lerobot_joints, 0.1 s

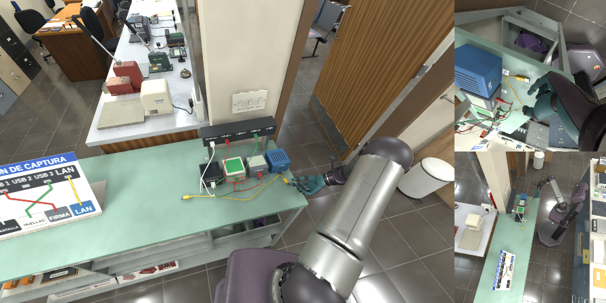R joints 30 71 -2 75 -138 -73 -152, 511 -76 915, -7 100 -7, 0 -7 -100, 15, tips 13 26 124, 16 68 125, 6 44 75, -10 41 65, -21 40 59. Torso joints 804. Base. Camera 18 164 1685, 63 10 -77, 16 -99 0
{"j1.pos": 30.1, "j2.pos": 70.8, "j3.pos": -2.0, "j4.pos": 75.4, "j5.pos": -138.2, "j6.pos": -73.2, "j7.pos": -151.9, "grip.pos": 15, "thumb_x.pos": 13.3, "thumb_y.pos": 26.0, "thumb_z.pos": 124.4, "index_x.pos": 16.3, "index_y.pos": 67.6, "index_z.pos": 125.0, "middle_x.pos": 6.5, "middle_y.pos": 43.7, "middle_z.pos": 74.6, "ring_x.pos": -9.7, "ring_y.pos": 40.6, "ring_z.pos": 65.4, "little_x.pos": -21.2, "little_y.pos": 40.0, "little_z.pos": 58.6, "t1.pos": 804.1, "forward.pos": 0.0, "left.pos": 0.0, "turn_left.pos": 0.0}

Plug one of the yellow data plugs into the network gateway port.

{"j1.pos": 30.2, "j2.pos": 70.7, "j3.pos": -2.0, "j4.pos": 75.4, "j5.pos": -138.3, "j6.pos": -73.4, "j7.pos": -152.0, "grip.pos": 15, "thumb_x.pos": 14.8, "thumb_y.pos": 25.9, "thumb_z.pos": 124.5, "index_x.pos": 16.0, "index_y.pos": 67.7, "index_z.pos": 125.0, "middle_x.pos": 6.5, "middle_y.pos": 43.7, "middle_z.pos": 74.8, "ring_x.pos": -9.8, "ring_y.pos": 40.5, "ring_z.pos": 66.0, "little_x.pos": -21.4, "little_y.pos": 39.0, "little_z.pos": 59.5, "t1.pos": 804.0, "forward.pos": 0.1, "left.pos": 0.0, "turn_left.pos": 0.0}
